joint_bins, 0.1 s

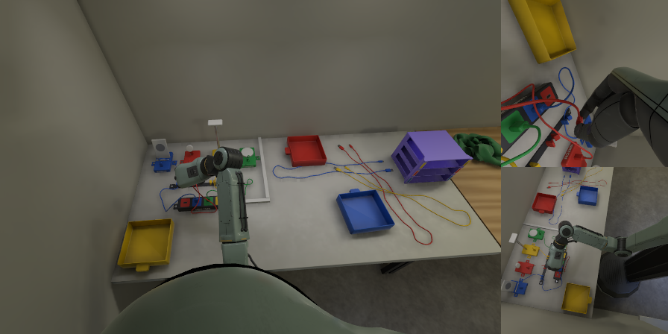R joints 11 16 99 44 -90 -101, 655 40 123, 54 3 -84, 0 100 4, 2, tips 18 42 148, 21 72 150, 9 54 76, -14 51 68. Torso joints 674. Base. Head -17 51. Camera 102 -22 848, 60 -18 -78, -29 -96 0

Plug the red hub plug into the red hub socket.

127 133 114 137 128 108 0 128 128 128 128 128 128 128 128 128 128 128 128 128 128 128 128 128 128
